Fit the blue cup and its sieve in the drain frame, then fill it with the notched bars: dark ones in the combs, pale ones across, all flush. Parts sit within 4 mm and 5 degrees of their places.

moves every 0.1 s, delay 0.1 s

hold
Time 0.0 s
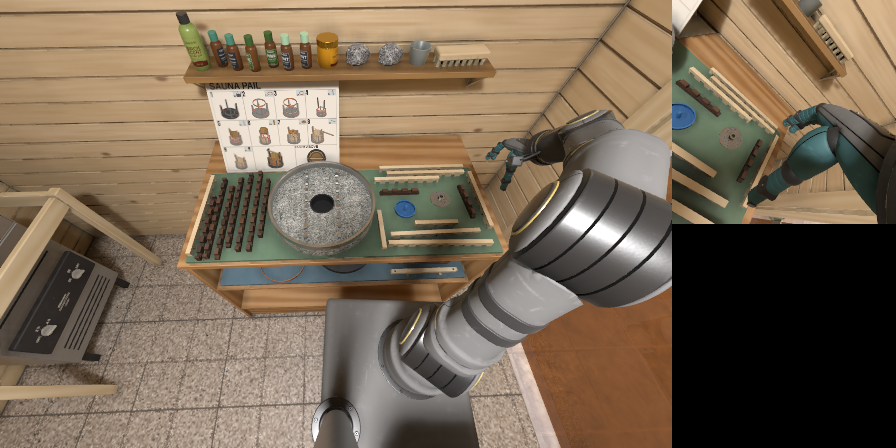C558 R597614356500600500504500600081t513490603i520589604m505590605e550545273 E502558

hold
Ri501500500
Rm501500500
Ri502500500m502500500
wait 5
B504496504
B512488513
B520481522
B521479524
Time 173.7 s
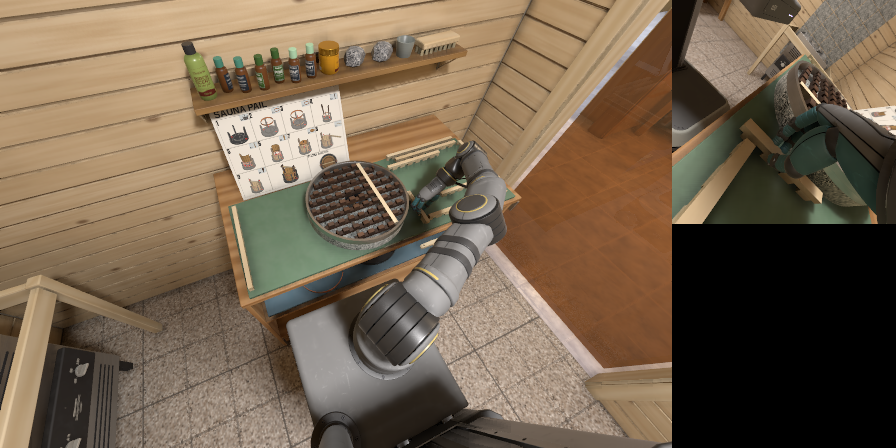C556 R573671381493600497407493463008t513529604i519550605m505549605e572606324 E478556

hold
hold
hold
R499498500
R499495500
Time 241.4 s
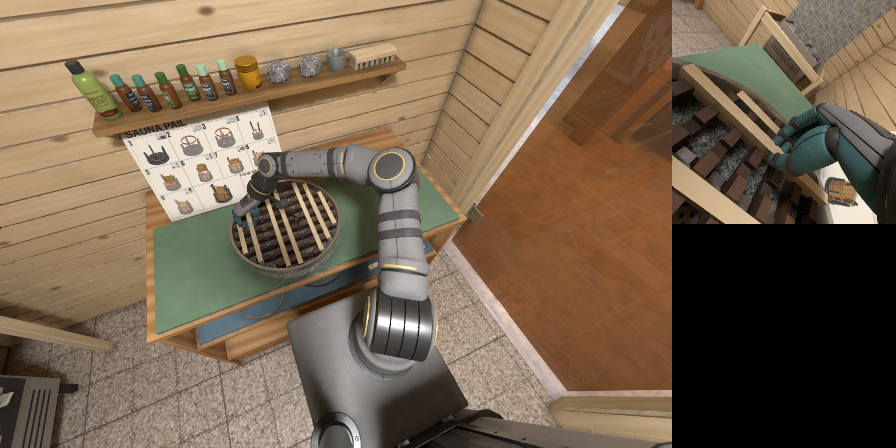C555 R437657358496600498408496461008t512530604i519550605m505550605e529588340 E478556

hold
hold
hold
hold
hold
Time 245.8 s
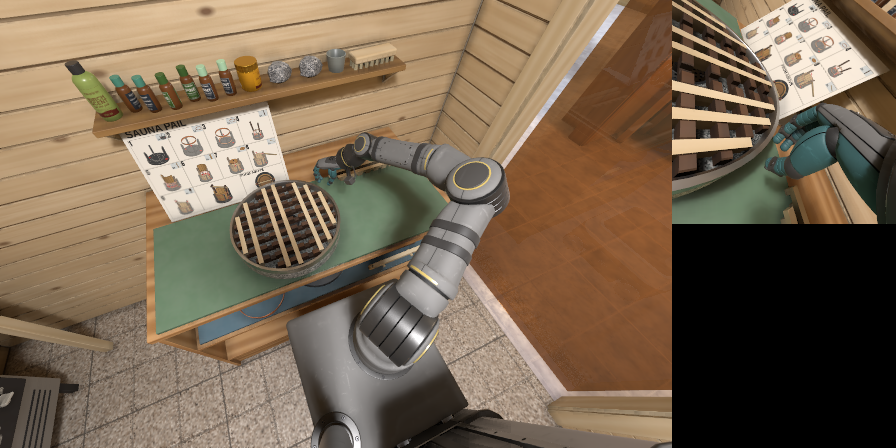C555 R494653400487599506412486546019t512524605i519555605m505555606e562582326 E478556

R572500552503535502500
R571501551503533502500
R569504550503530501500
R564508546503526501500
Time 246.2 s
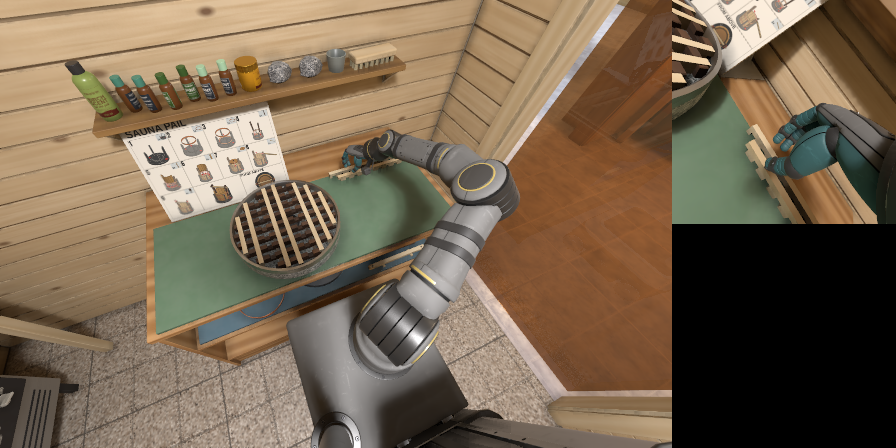C555 R516653416488598513436483575019t512524605i519555605m505555606e564581324 E478556

R555514540503521500500
R544519532502516500500
R530522522501511500500
R518522514501507500500
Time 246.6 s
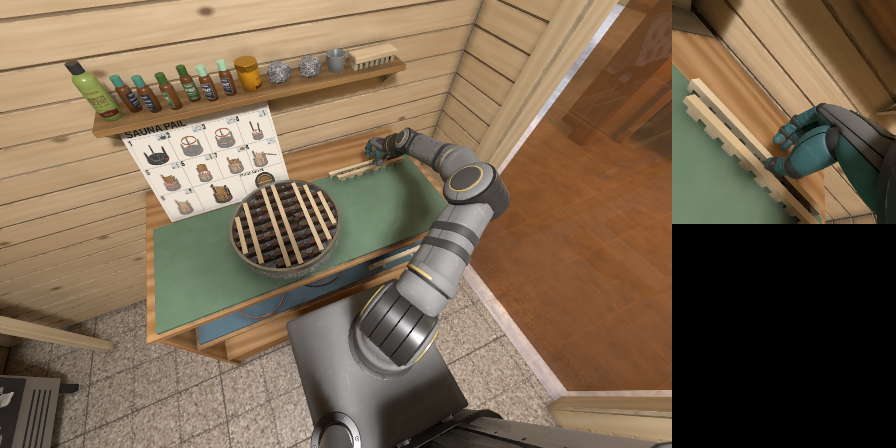C555 R534656429491598518456480588019t512524605i519555605m505555606e563586328 E478556

R509519507
R503513503
R501507501
hold
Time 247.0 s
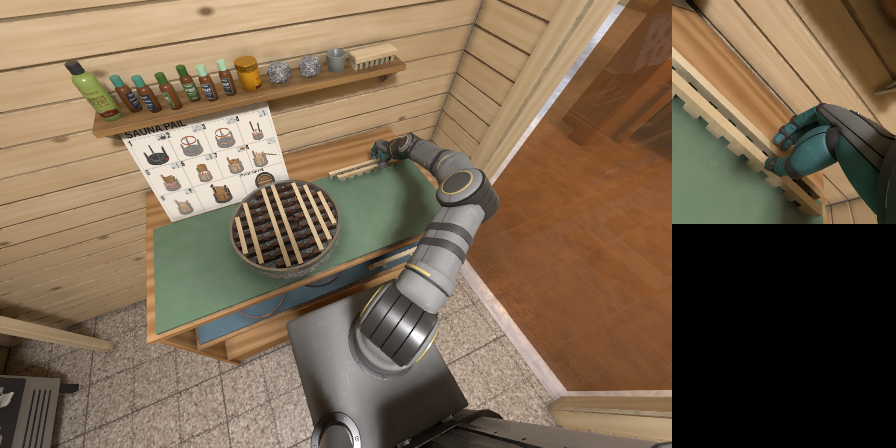C555 R539662433491598519462479590019t512524605i519555605m505555606e562592330 E478556

hold
hold
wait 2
R500502500502501501500
R500504500505501501500
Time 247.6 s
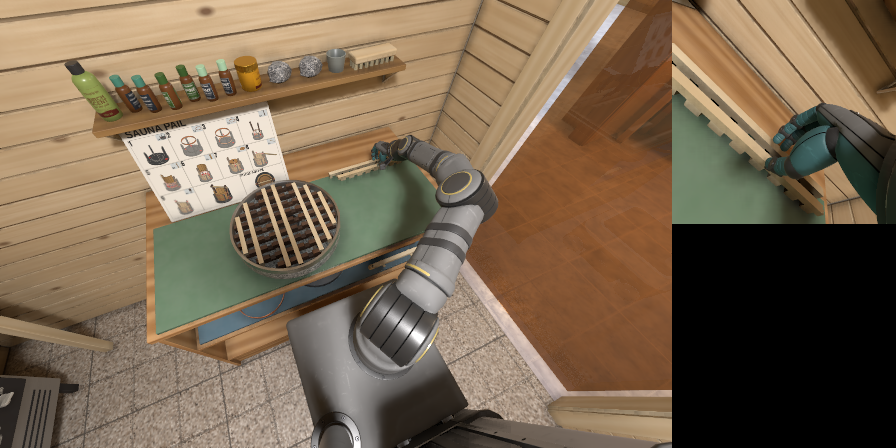C555 R539663433492598519462479590019t512524605i519555605m505555606e562592330 E478556

R499506500507501502500
R499507500507501502500
R499509500505500502500
R500511500
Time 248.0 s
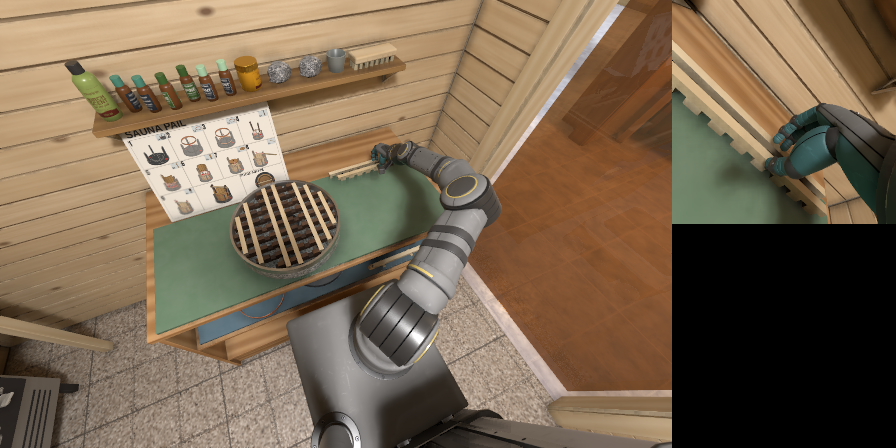C555 R538665433490596525463473589019t512524605i519555605m505555606e565594329 E478556

R500511500
R500511500
R500507500
hold
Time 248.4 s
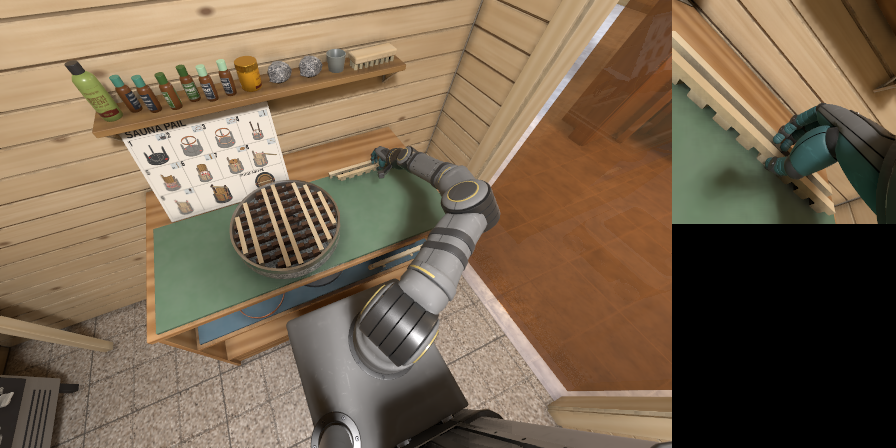C555 R538668433489596527463471588019t512524605i519555605m505555606e566597328 E478556

hold
hold
Rt500505500i501497500m501496500
Rt500507500i501495500m501494500
Ri500495500m500494500
